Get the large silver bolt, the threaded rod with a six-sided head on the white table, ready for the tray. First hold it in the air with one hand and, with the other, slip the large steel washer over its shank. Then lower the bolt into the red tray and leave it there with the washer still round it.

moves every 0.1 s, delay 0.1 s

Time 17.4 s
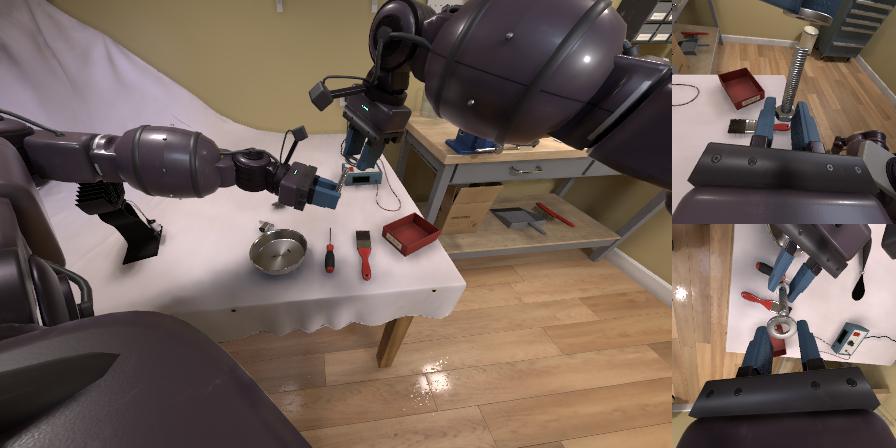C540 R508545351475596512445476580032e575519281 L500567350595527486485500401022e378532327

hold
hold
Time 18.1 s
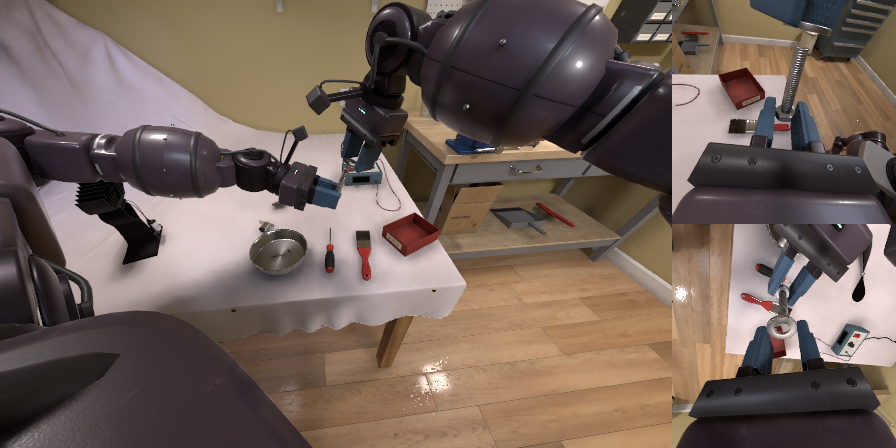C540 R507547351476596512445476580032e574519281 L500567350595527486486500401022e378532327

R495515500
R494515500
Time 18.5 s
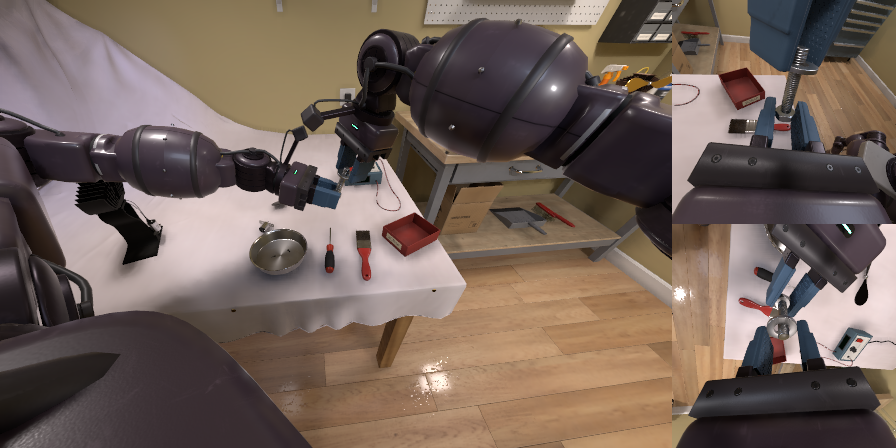C540 R504553352475596512445476580032e573523282 L500567350595527486486500401022e378532327

hold
R499502500
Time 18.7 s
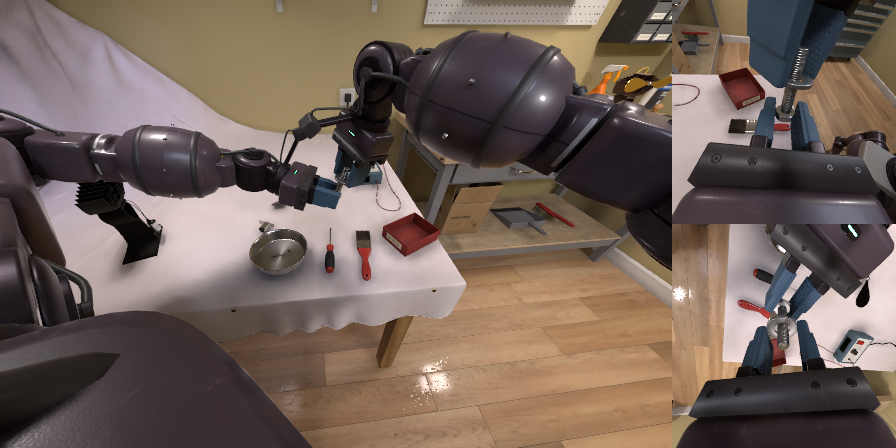C540 R504555352476596512445476580032e572524282 L500567350595527486486500401022e378532327

hold
hold
hold
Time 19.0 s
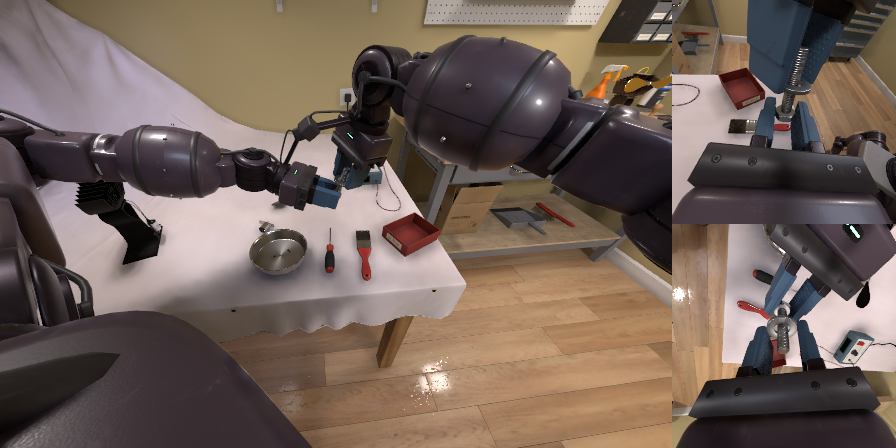C540 R503556352476596512445476580032e572524282 L500567350595527486486500401022e378532327

R501500500500500500520
hold
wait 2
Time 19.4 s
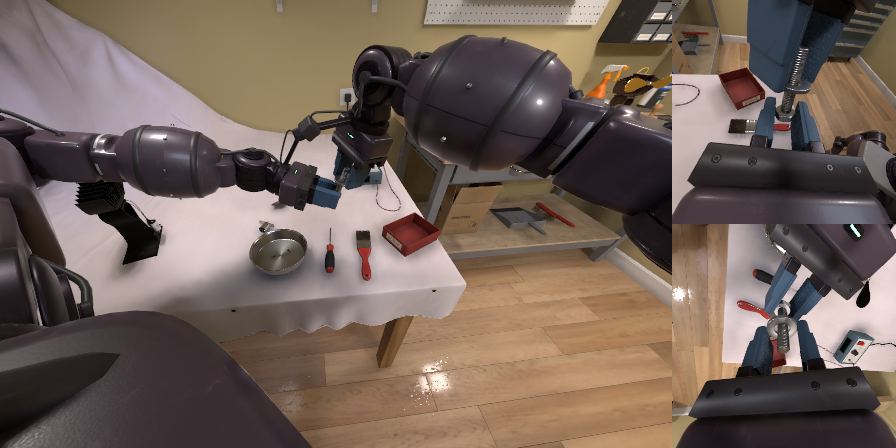C540 R503556352476596512445476580032e572524282 L500567350595527486486500401022e378532327

hold
hold
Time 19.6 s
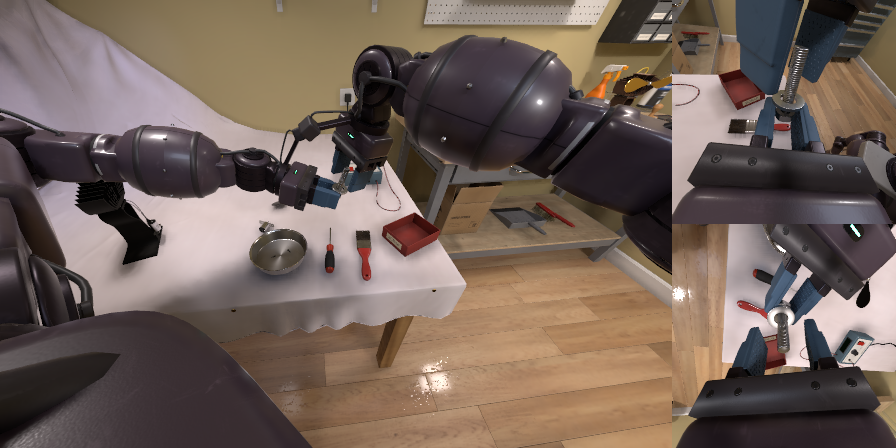C540 R503556352476596512445476580052e572524282 L500567350595527486486500401022e378532327

R502494499
R505484499
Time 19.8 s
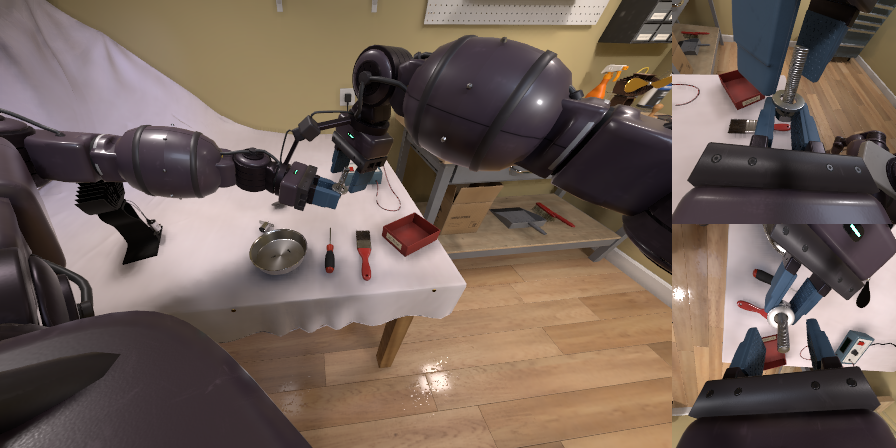C540 R503556352476596512445476580052e572524282 L500567350595527486486500401022e378532327

R511472496
R517463492
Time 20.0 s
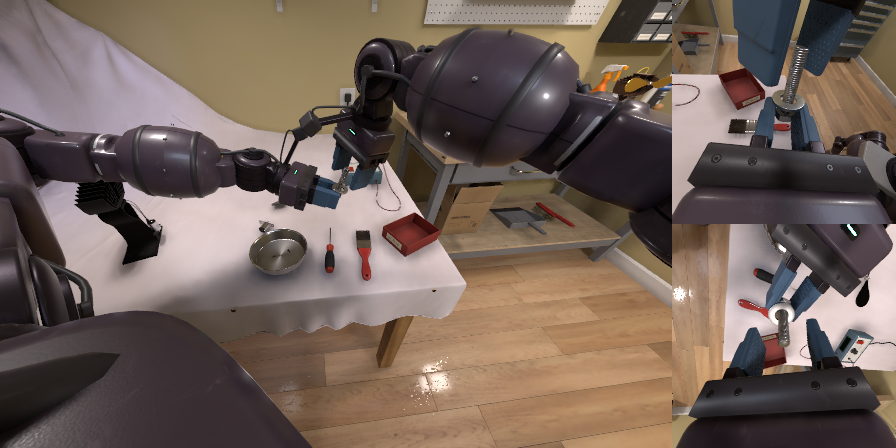C540 R504553351475596512445476580052e573523281 L500567350595527486486500401022e378532327

R523464482
R529473471
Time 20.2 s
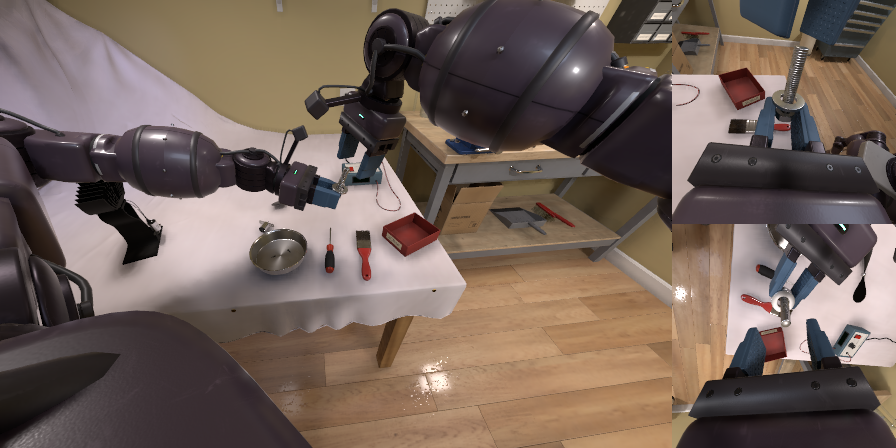C540 R508545350476596512445476580052e576519280 L500567350595527486486500401022e378532327

R531483464 L506502502500499502500
R528490465 L514506505500497507500
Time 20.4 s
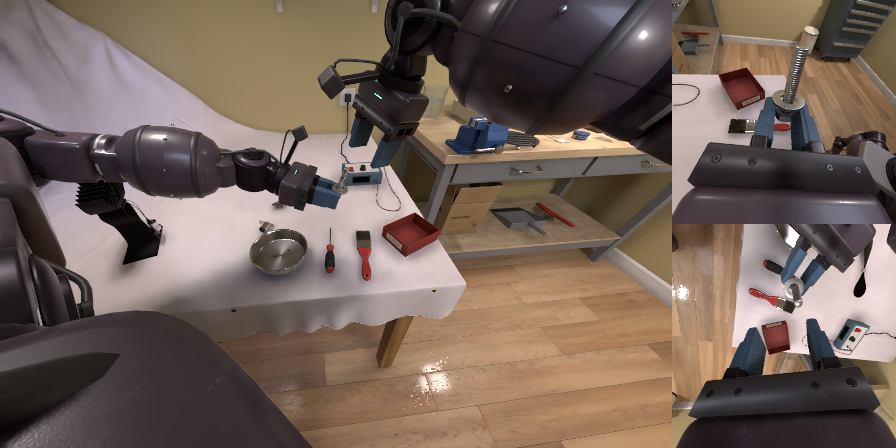C540 R514539344476596513445476580052e583516277 L500567350595527486486500401022e378532327

R522495470e520501490 L519508508501495510500e522472520
R514497481e518502489 L515506506501495509500e519477515
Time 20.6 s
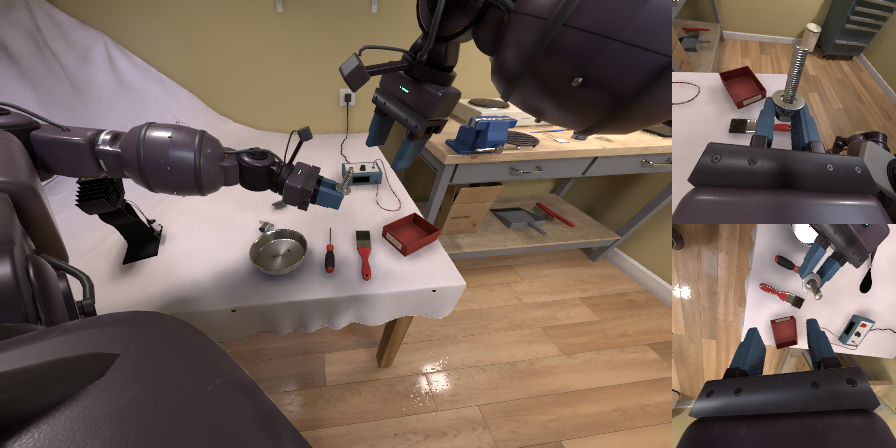C540 R520536337476596513445475580052e592516273 L503568351594531488487499401022e381529330

R506499490499500501500 L509503504501496506500
R503500495 L506504503500497505500
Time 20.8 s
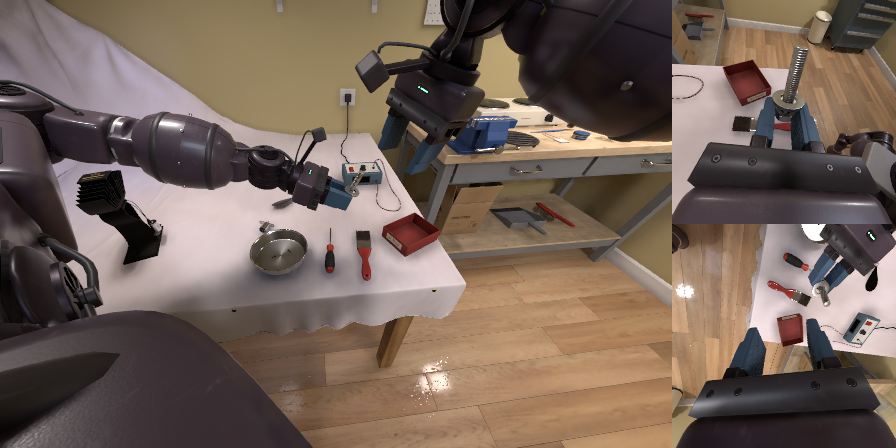C540 R523536333476596513445475580052e596516270 L506569353592538492491500400022e385524333

R502500497 L507503503500498505500
R502500496 L507503503500498505500
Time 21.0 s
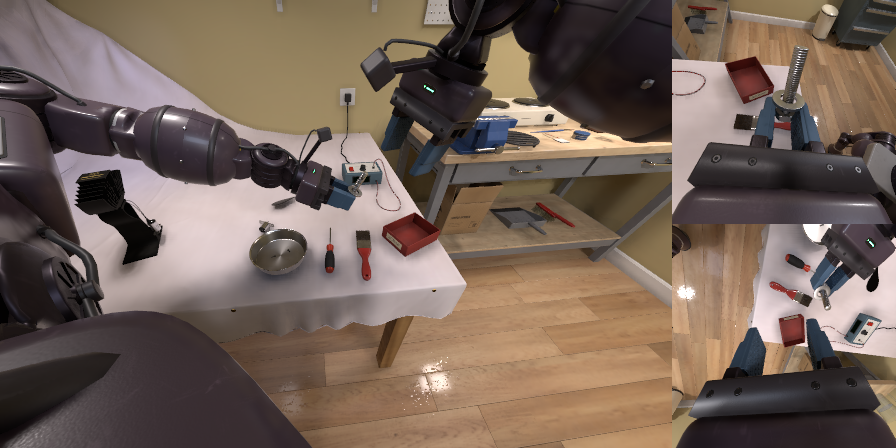C540 R524535331475596512445476580052e597516269 L508570353591541494494499400022e387521335

R502499496 L506502503501498504500
R503499497 L506503503500498504500
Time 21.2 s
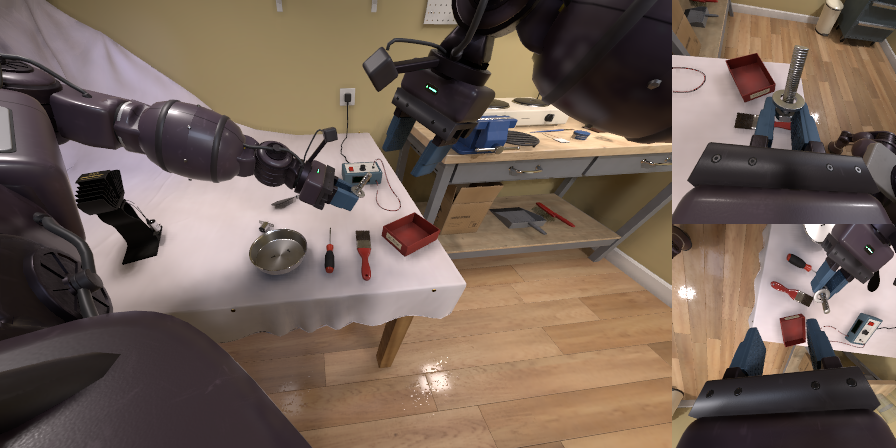C540 R524535331475596512445476580052e597516269 L509571354589545495495499400022e390518336

R503499497 L507503503500498504500
R503500497 L507502503500497504500
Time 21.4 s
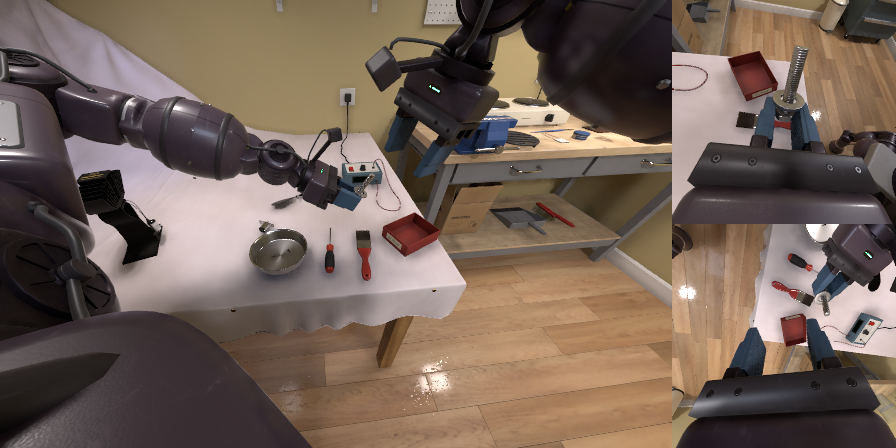C540 R525535330475596512445476580052e598516268 L510572355588547497497499400022e392516338

R502500496 L507502502500498505500
R502499496 L507502502500498505500
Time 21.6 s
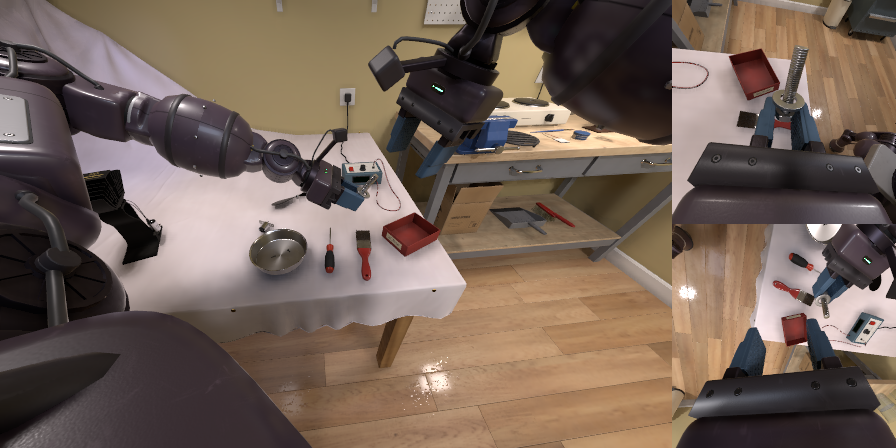C540 R526535329475596512445476580052e599516268 L512572356587550499499500400022e394515339

R502499497 L508504503500497506500
L510505504499496508500
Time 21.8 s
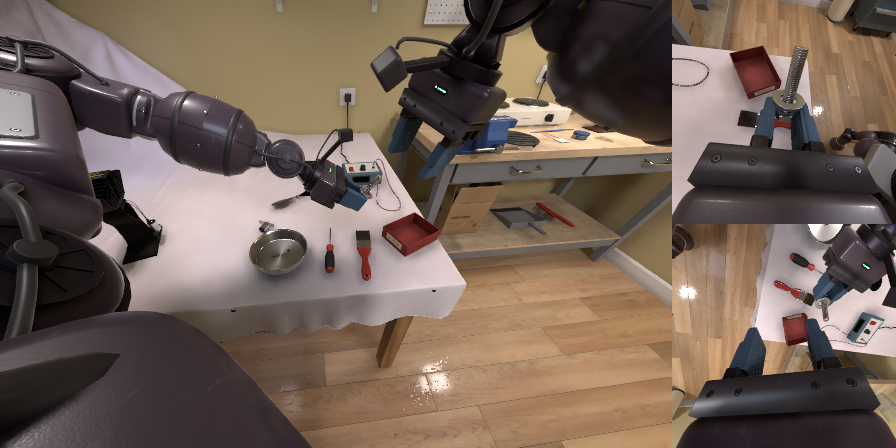C540 R526535328475596512445476580052e600517267 L513573356585553500500500400022e395515340

L513506506499495509500
L513506506499494510500
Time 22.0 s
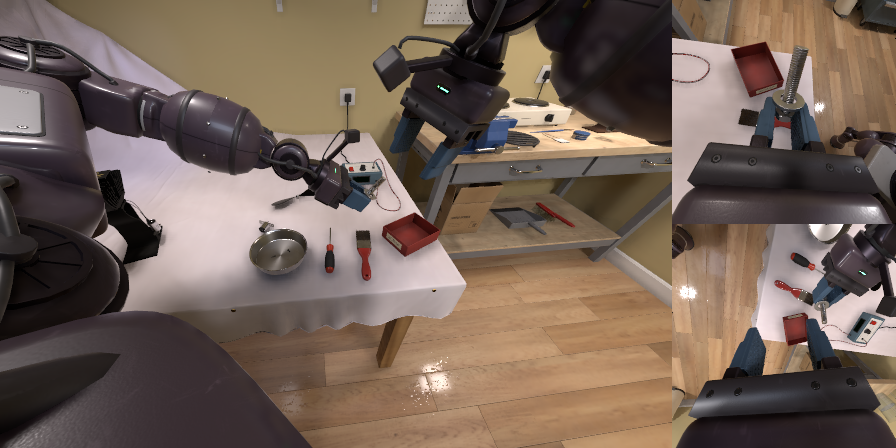C540 R526535328475596512445476580052e600517267 L515574357582558502503499400022e398515342

L513506507499494510500
L514506507499494511500
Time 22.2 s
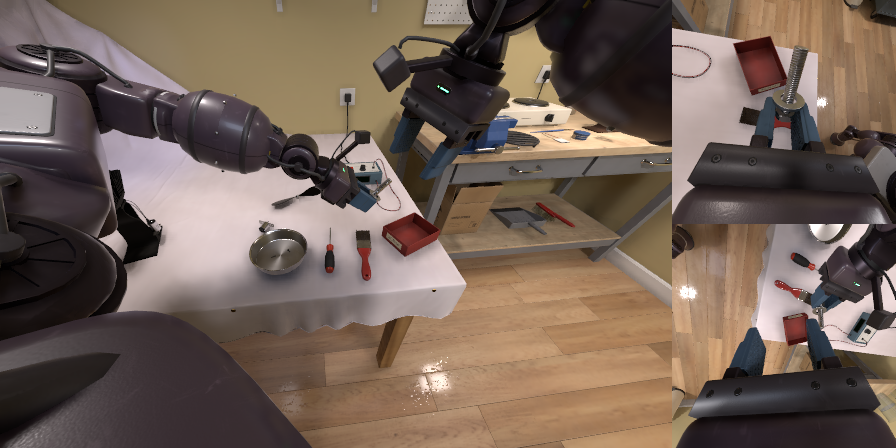C540 R526535328475596512445476580052e600517267 L518575358577564505507499400022e401517345

L521511509498491517500
L528515513496487524500
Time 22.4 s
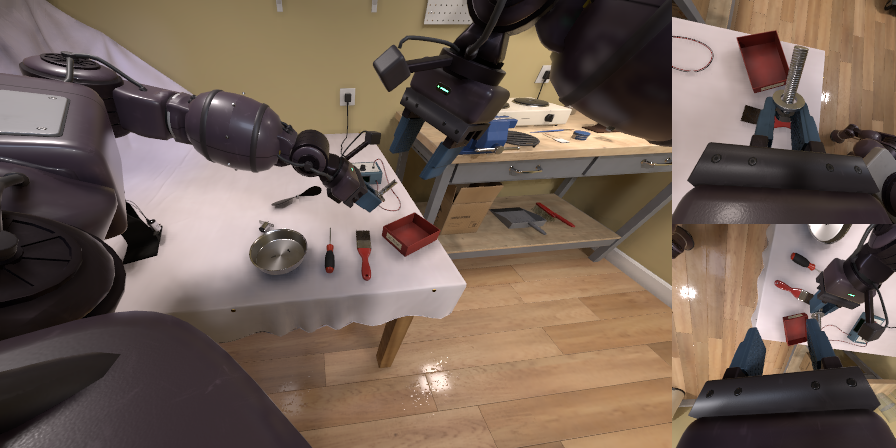C540 R526535328475596512445476580052e600517267 L521577360572569508512499401022e405520347

L534516515494485528500
L535516515492485528500
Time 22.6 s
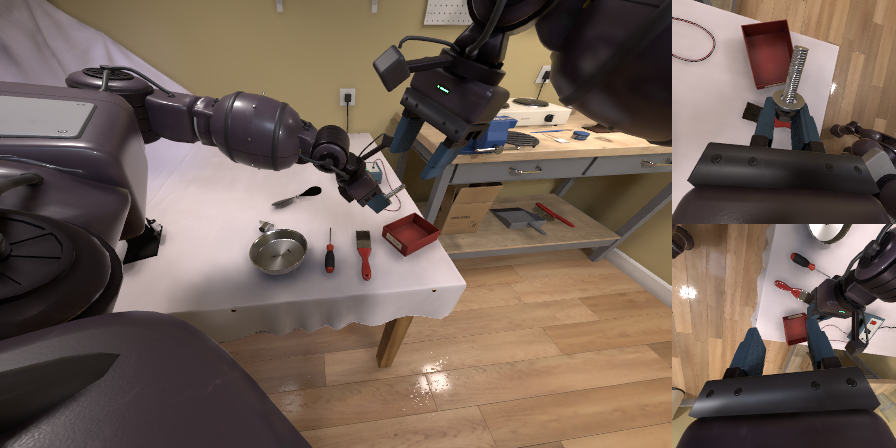C540 R526535328475596512445476580052e600517267 L526580363558580512521499402022e415525353

L535517514491485528500
L535519513489485527500
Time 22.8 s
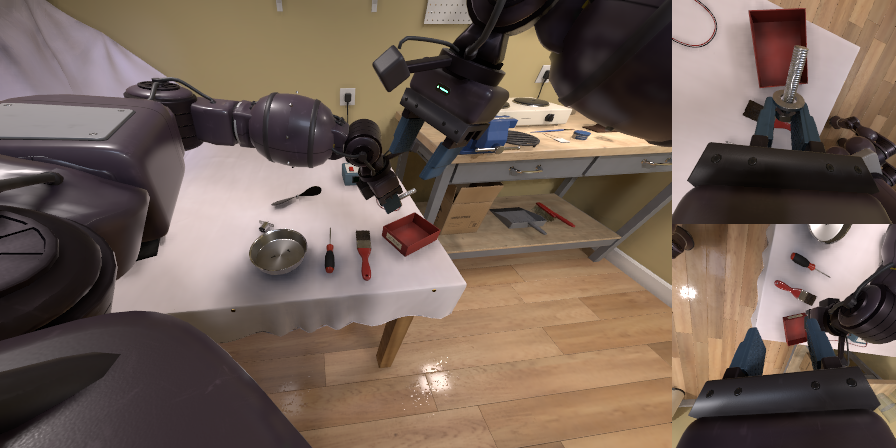C540 R526535328475596512445476580052e600517267 L533583366539591512532499405022e430529357

L531524510489486524500
L523528507490488520500
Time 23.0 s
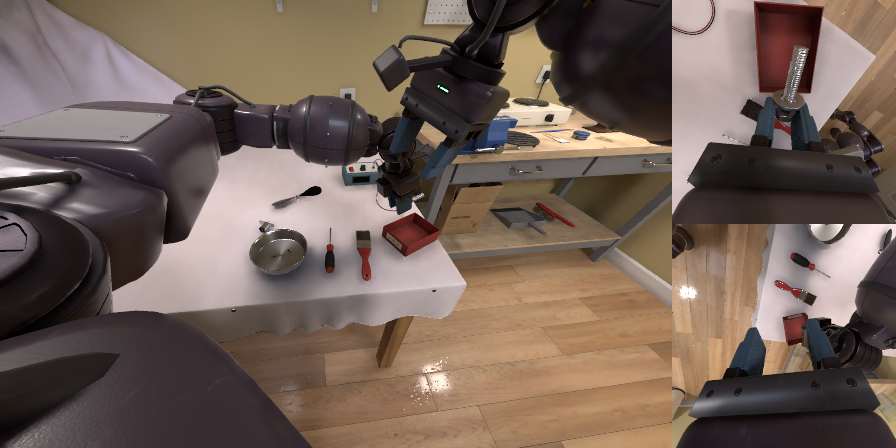C540 R526535328475596512445476580052e600516267 L541587369519598508543499410022e446533360

L513527504494493512500
L505521501
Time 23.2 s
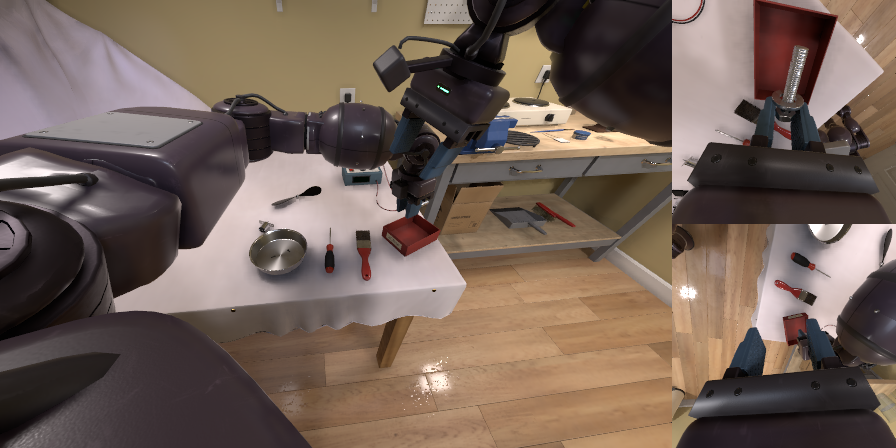C540 R526535328475596512445476580052e600517267 L546593371504600502551500414022e459536359

L500513500
hold
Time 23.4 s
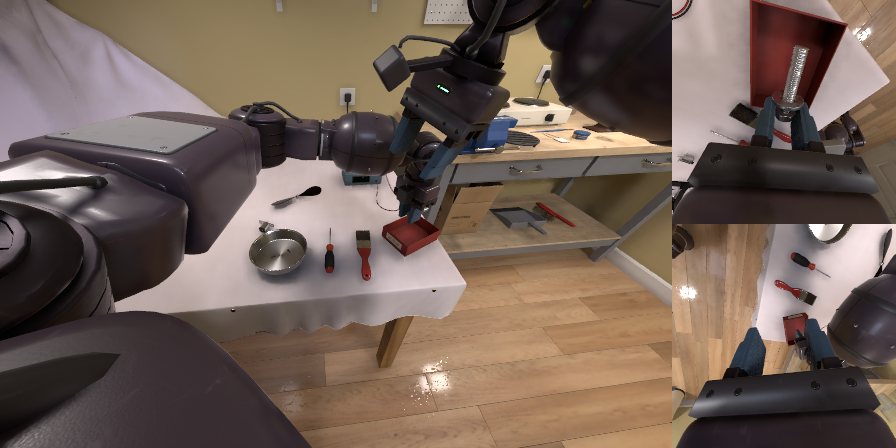C540 R526535328475596512445476580052e600516267 L547597371499600500553500415022e463538358

hold
hold
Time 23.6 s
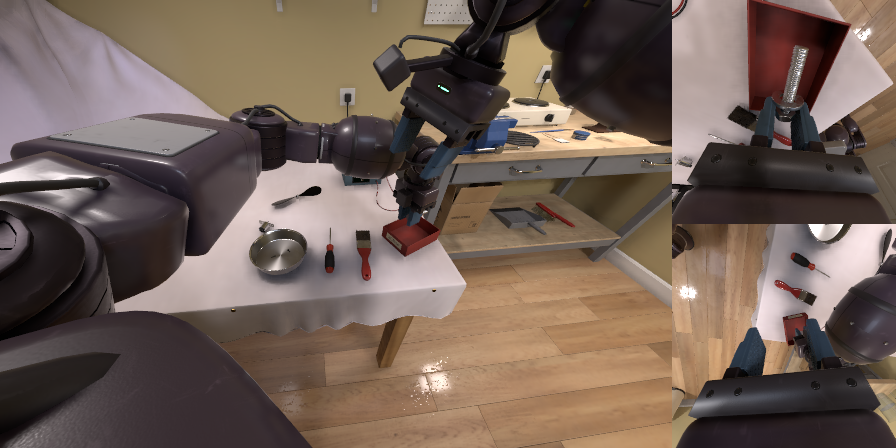C540 R526535328475596512445476580052e600516267 L547599371500600500553500415022e463539358

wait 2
L499508500
L499516500
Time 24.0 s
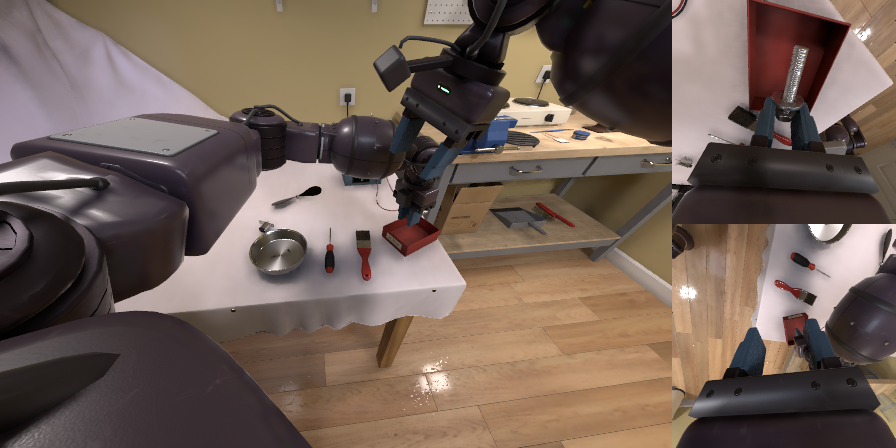C540 R526535328475596512445476580052e600517267 L547599371500600500553500415022e463539358

L499524499
L500526500
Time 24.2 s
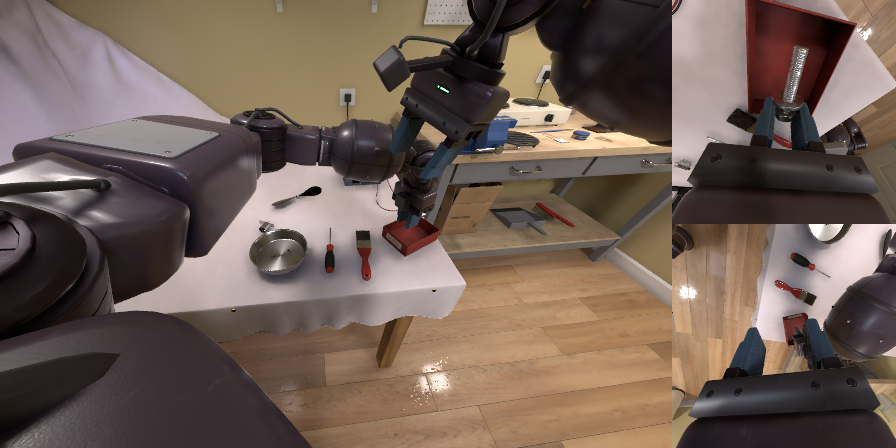C540 R526535328475596512445476580052e600517267 L547602371500600500553500415022e463541358

L499526500
L499523500
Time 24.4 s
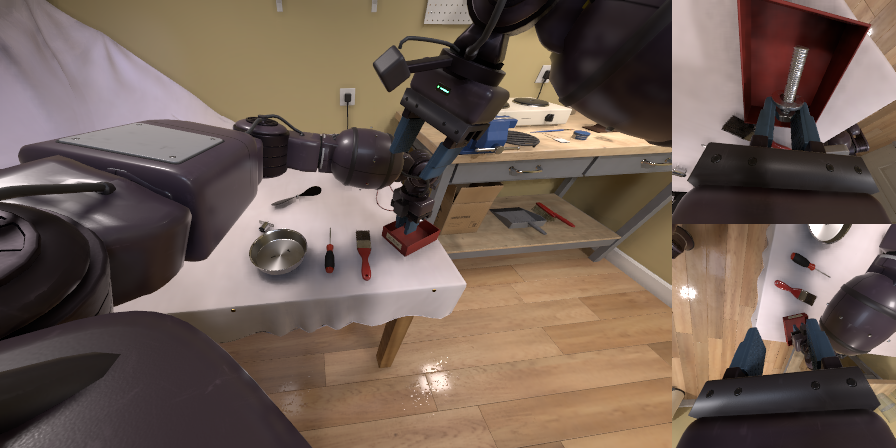C540 R526535328475596512445476580052e600517267 L547606371500600500553500415022e463543358

L499517499
L500511500
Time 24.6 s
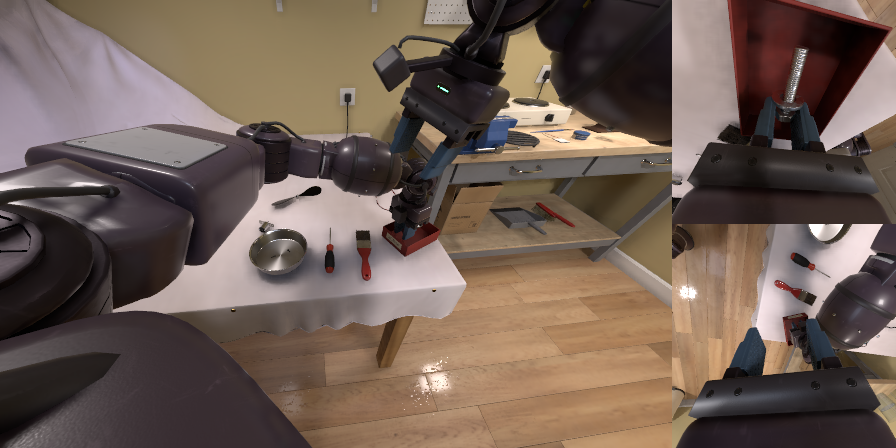C540 R526535328475596512445476580052e600517267 L546613371500600500553500415022e464546357

L501505500
hold
